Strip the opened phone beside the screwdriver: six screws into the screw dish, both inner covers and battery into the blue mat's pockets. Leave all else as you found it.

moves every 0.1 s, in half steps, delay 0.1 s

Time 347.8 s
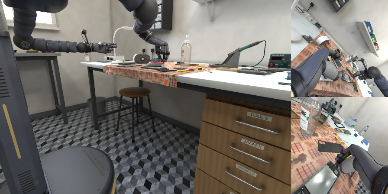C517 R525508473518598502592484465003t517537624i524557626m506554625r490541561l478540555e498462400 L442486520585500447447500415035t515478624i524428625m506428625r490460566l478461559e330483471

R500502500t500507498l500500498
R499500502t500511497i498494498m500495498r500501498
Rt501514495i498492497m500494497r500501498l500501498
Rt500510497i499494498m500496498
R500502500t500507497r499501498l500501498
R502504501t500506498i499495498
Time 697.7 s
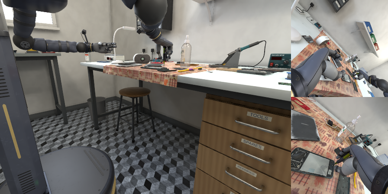C517 R525508472513599512583483553022t515528624i524566625m506565625r490540566l479539560e502468370 L442486519585500447447500415035t515478624i524428625m506428625r490460566l478461559e330483471

R499518502497584501500e450526592
R499518502497572501500e456516583
R499518502497556501500e471502567
R498518499497534501500e487496539
hold
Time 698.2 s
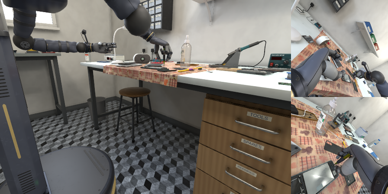C517 R525508473517598502598483493022t515528624i524566625m506565625r490540566l479539560e492472392 L441486520585500447447500415035t515478624i524428625m506428625r490460566l478461559e330483471

hold
hold
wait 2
Rt500504500i500496500m500495500
hold
Rt500504500i500495500m500495500
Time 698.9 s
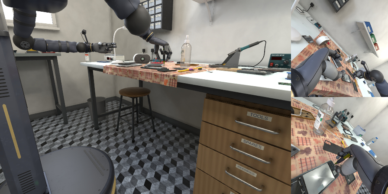C517 R525508473518598501598483491018t515530624i524564625m506563625r490540566l479539560e492472394 L441486520585500447447500415035t515478624i524428625m506428625r490460566l478461559e330483471

Rt500504500i500495500m500495500
Ri500495500m500495500
Rt500504500i500495500
Rt500504500i500499500m500499500
Rt501503499i499498499m500498499
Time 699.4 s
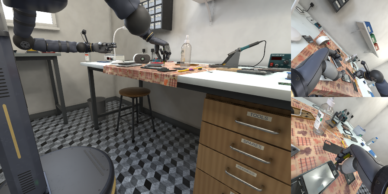C517 R525508473518598501598482491007t515535624i524558626m506557626r490540566l479539560e492472394 L441486520585500447447500415035t515478624i524428625m506428625r490460566l478461559e330483471

Rt501510496i499494497m500495497r500500498l501501498
Rt502516493i498490496m500491495r500500497l501500497
R502518497498498503500t502517493l501500497
R500518496498492503500i498491497m499491496r500500497l501500497
R500518496499486502500r500500497
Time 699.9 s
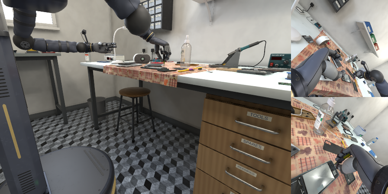C517 R525508473517599501598483492004t515537623i524557625m507556624r490540563l479539557e492472394 L441486520585500447447500415035t515478624i524428625m506428625r490460566l478461559e330483471

R500518496499482502500l500500498
R500518496499478502500m500494497r500500497l500500498
R500518496497474501500
R502518494497470501500t501516494i498490496m500496498r500501497l500501498
R502518494498464503500
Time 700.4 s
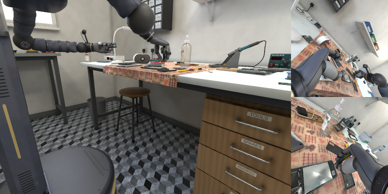C517 R525508473517598505598482513002t515538623i524557625m506553624r490540559l479539554e495472387 L441486520585500447447500415035t515478624i524428625m506428625r490460566l478461559e330483471

R502518494498462503500
R502518494499460502500t501517494m500495498r500501499l500501499
R502518494499458502500e525482450
R502518494499456502500
R503518495497456501500r500501499l500501499
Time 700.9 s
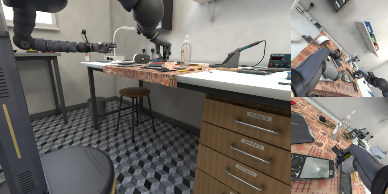C517 R525508472514598511586482548002t515538623i525556625m506553624r490541557l478541552e501469375 L441486520585500447447500415035t515478624i524428625m506428625r490460566l478461559e330483471

R503518495496458502500
R503518495498458503500
R503518495499458502500
R503518495499458502500
R503518495497456501500
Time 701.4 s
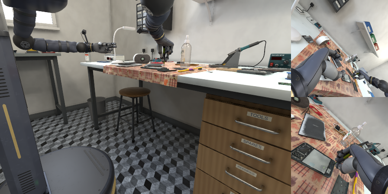C517 R525508472509598515560482578002t515538624i525556625m506553624r490542556l478542551e507462365 L441486519585500447447500415035t515478624i524428625m506428625r490460566l478461559e330483471

R503518495496456502500
R503518495498458503500
R503518495499458502500
R502518497497458501500
R502518497496458502500
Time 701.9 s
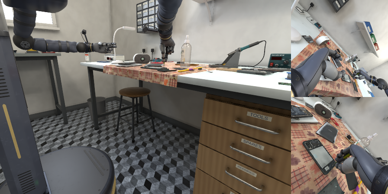C517 R526508472503598518524482595002t515538623i525557625m506553624r490542556l478542551e513452362 L442486519585500447447500415035t515478624i524428625m506428625r490460566l478461559e330483471

R503518495496458502500
R505518496497458501500
R504518498499456502500
R502518497499458502500
R502518497497460501500t501515494i497489496m500496498r499501499
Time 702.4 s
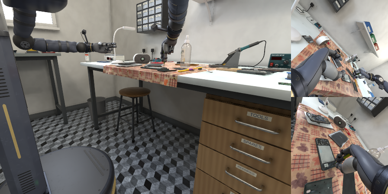C517 R526508472496598517485483597002t515538623i525557625m506553624r490542556l478542551e517446365 L441486519585500447447500415035t515478624i524428625m506428625r490460566l478461559e330483471

R501518498497462501500
R501518498497466501500
R501518498497470501500
R501518498497474501500
R501518498497480501500
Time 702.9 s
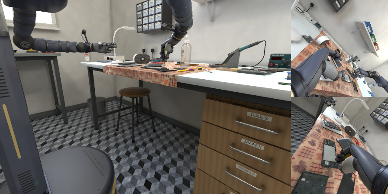C517 R527508472491598515456483588002t515538623i524557625m506554624r490543556l478542551e515448373 L441486519585500447447500415035t515478624i524428625m506428625r490460566l478461559e330483471

R499518497497484501500
R499518497497488501500
Rm500497499
hold
hold
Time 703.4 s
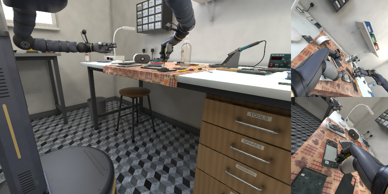C517 R527508472489598514447483583002t515538623i524556625m505554624r490543556l478542551e515448378 L442486520585500447447500415035t515478624i524428625m506428625r490460566l478461559e330483471

hold
Rt501508497i498494498m500498499
Rt500501500i500499500m500499500
Rt500499500i500501500m500501500
Rt500498500i500503500m500503500
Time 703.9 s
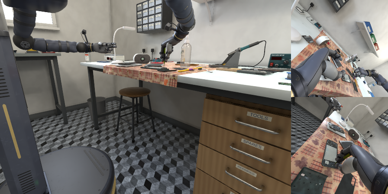C517 R527508472489598514447483583004t514537624i525557626m505554625r490543556l478542551e515448378 L441486520585500447447500415035t515478624i524428625m506428625r490460566l478461559e330483471

Rt500497500i500504500m500505500
Rt500493500i500507500m500510501r500499502l500499501
Rt500493500i500507499m501511500r500498504l501498503
Ri499504500m501507501l501498506
Rr500499506l501499503
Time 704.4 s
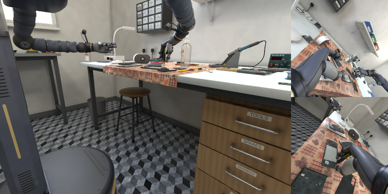C517 R527508472489598514447483583020t514530624i524565625m506565625r490541558l478540553e515448378 L441486520585500447447500415035t515478624i524428625m506428625r490460566l478461559e330483471

Rl500500502
R500518496497508501500t501499501m500499500r500500504l500500502e502500489
R500518496497526501500e504498467
R499518494498542499500r500500502e505498451
R497520493498552499500r500500502l501500502
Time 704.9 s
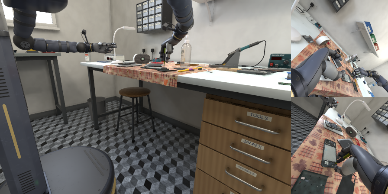C517 R527508472491599515458483589023t515528625i524565626m506566626r490541564l478540557e516448375 L442486520585500447447500415035t515478624i524428625m506428625r490460566l478461559e330483471

R496520495497556501500
R494520494497556501500
R493520496499552502500l500499501e495508471
R494520498499548502500e479540477
R495520497497550501500e472554484
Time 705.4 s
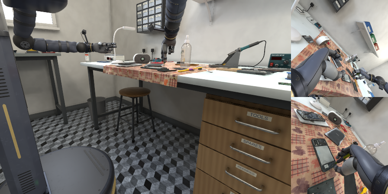C517 R526508472499598517507483598023t515528625i524565626m506566626r490541566l478539559e517445364 L441486520585500447447500415035t515478624i524428625m506428625r490460566l478461559e330483471

R497520498497556501500
R498520499497564501500
R498520499497572501500
R497518501497580501500
R497518501497584501500
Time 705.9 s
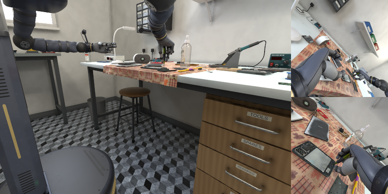C517 R525508472509599515560483578023t515528625i524565626m506566626r490541566l478539560e509460364 L441486519585500447447500415035t515478624i524428625m506428625r490460566l478461559e330483471

R499518502497584501500e452550571
R498518503497584501500e453538584
R498518503497584501500e450530592
R497518501497574501500e455520585
R497518501497558501500e467506569
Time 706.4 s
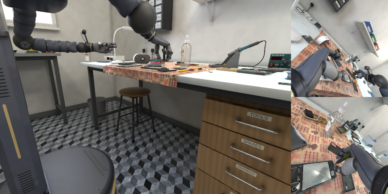C517 R525508473516599506598483513023t515528625i524565626m506566626r490541566l478539560e496472384 L441486520585500447447500415035t515478624i524428625m506428625r490460566l478461559e330483471

R500518500497538501500e484496544
hold
hold
hold
hold
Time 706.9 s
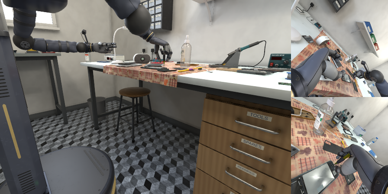C517 R525508473518598502598483491023t515528625i524565626m506566626r490541566l478539560e492472394 L441486519585500447447500415035t515478624i524428625m506428625r490460566l478461559e330483471

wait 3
Rt500506500i500495500m500494500
hold
Rt500506500i500494500m500494500
Rt500506500i500494500m500494500
Rt500502499i500499499m500499499
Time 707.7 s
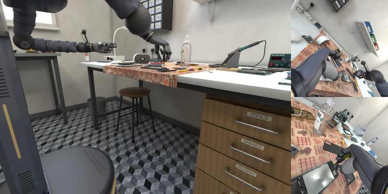C517 R525508473518598501598483491011t515534625i524560626m506559626r490541566l478539560e492472394 L441486520585500447447500415035t515478624i524428625m506428625r490460566l478461559e330483471

Rt500507498i499496499m500496499r500500499l501501499
Rt501514495i499493497m500494497r500500497l501501498
Rt502520493i498490497m499490496l501501497
Rr500500497
R499518497499494502500i498490497r500500497l501500498
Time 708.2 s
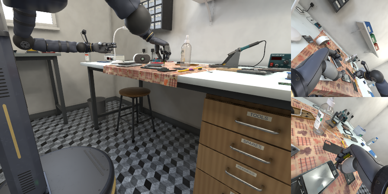C517 R525508473518598501598483491003t515538624i523557625m506555624r490541563l479540557e492472394 L441486520585500447447500415035t515478624i524428625m506428625r490460566l478461559e330483471

R501518498499486502500t502518493l500500498
R502518497496482502500r500500497l500500498
R500518496498478503500t502517493m500494497l500500498
R500518496499474502500t502516494i498491496m500495497r500501497l500501498
R500518496499468502500t502515495m500495498l500501498
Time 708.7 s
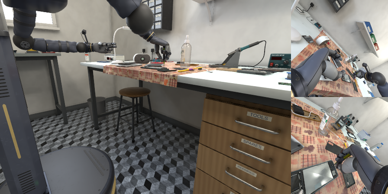C517 R525508473517598504598483507003t515538624i524557626m505554624r490541560l479540554e494472389 L441486520585500447447500415035t515478624i524428625m506428625r490460566l478461559e330483471

R500518496499464502500t502514495i498492497r500501497l500501498
R502518494499462502500t502515495l500501498
R502518494499460502500e524486451
R503518495497458501500i499491497r500501499
R503518495496456502500
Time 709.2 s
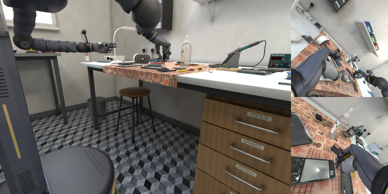C517 R525508473515598509590482540003t515538624i523558625m505554625r490542557l478542551e500469378 L441486520585500447447500415035t515478624i524428625m506428625r490460566l478461559e330483471

R503518495498456503500t501513495i499492497m500496498r500501499
R503518495499458502500t501512495m500497498
R502518494499458502500t501511496i498493497
R503518495499458502500
R503518495499458502500t501516494i498491496m500495497
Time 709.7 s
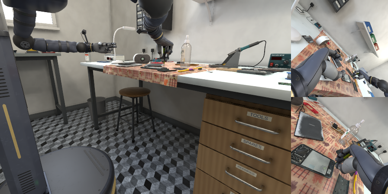C517 R525508472511598514566482573003t515538624i524557625m505555624r490543556l478542551e506464367 L441486520585500447447500415035t515478624i524428625m506428625r490460566l478461559e330483471

R503518495499456502500t502518493i498490496m500494497e526464479
R503518495496456502500
R502518497496458502500
R502518497499458502500m500493497
R503518495499458502500
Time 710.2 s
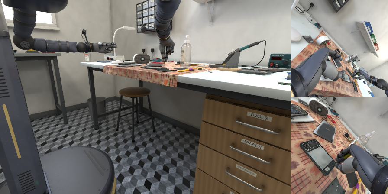C517 R525508472504598517532483593003t515538624i524557625m506554624r490543556l478542551e513454362 L442486520585500447447500415035t515478624i524428625m506428625r490460566l478461559e330483471

R503518495496458502500
R504518498496458502500
R504518498497458501500
R504518498497456501500
R502518497499458502500
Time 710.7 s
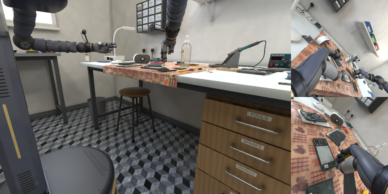C517 R526508472498599517493483598003t515538624i524557625m506554624r490543556l478542551e518444365 L441486520585500447447500415035t515478624i524428625m506428625r490460566l478461559e330483471

R502518497499460502500
R501518498497462501500
R501518498497466501500
R501518498497470501500
R501518498499474502500
